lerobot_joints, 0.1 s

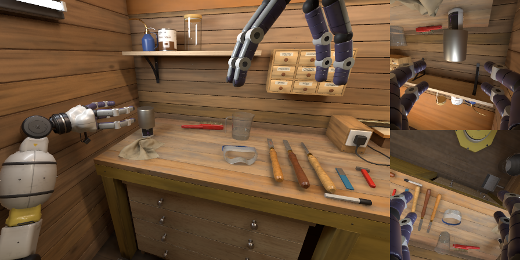R joints 149 -3 -119 48 148 -108 -71, 675 0 419, 0 0 -100, -44 90 0, 202, tips 29 -117 235, 29 116 235, -29 116 235, -29 -116 235. L joints 35 34 29 103 -115 68 66, 861 709 195, 96 -27 -5, 27 96 0, 140, tips 29 83 235, 29 -83 235, -29 -83 235, -29 83 235. Torso joints 297. Camera 194 34 463, 86 34 -39, 37 -93 0
{"right_j1.pos": 148.9, "right_j2.pos": -2.5, "right_j3.pos": -118.8, "right_j4.pos": 48.3, "right_j5.pos": 148.5, "right_j6.pos": -107.6, "right_j7.pos": -70.5, "right_grip.pos": 100, "right_thumb_x.pos": 29.5, "right_thumb_y.pos": -116.6, "right_thumb_z.pos": 234.7, "right_index_x.pos": 29.5, "right_index_y.pos": 116.4, "right_index_z.pos": 234.7, "right_middle_x.pos": -29.5, "right_middle_y.pos": 116.4, "right_middle_z.pos": 234.7, "right_ring_x.pos": -29.5, "right_ring_y.pos": -116.4, "right_ring_z.pos": 234.7, "left_j1.pos": 35.4, "left_j2.pos": 34.1, "left_j3.pos": 28.6, "left_j4.pos": 103.4, "left_j5.pos": -114.8, "left_j6.pos": 68.1, "left_j7.pos": 65.8, "left_grip.pos": 70, "left_thumb_x.pos": 29.5, "left_thumb_y.pos": 83.2, "left_thumb_z.pos": 234.9, "left_index_x.pos": 29.5, "left_index_y.pos": -82.9, "left_index_z.pos": 234.9, "left_middle_x.pos": -29.5, "left_middle_y.pos": -83.0, "left_middle_z.pos": 234.8, "left_ring_x.pos": -29.5, "left_ring_y.pos": 83.1, "left_ring_z.pos": 235.0, "t1.pos": 296.9}

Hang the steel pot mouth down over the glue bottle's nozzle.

{"done": true}
